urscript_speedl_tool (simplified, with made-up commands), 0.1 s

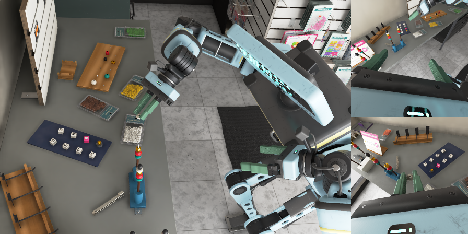R -16 839 804, -56 61 -56, -70 1 71, 18. L 293 760 601, -76 50 43, 61 30 74, 110. Base. Camera 1832, 8 72 69, 99 -11 0

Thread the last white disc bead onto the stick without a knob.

right: speedl(in_tool([0.113, -0.186, 0.038, 0.18, -0.03, -0.14]), a=5)
right: rq_move(228)
left: speedl(in_tool([0.000, 0.000, 0.000, 0.00, 0.00, 0.00]), a=5)
left: rq_move(0)
set_base([0.000, 0.000, 0.00])
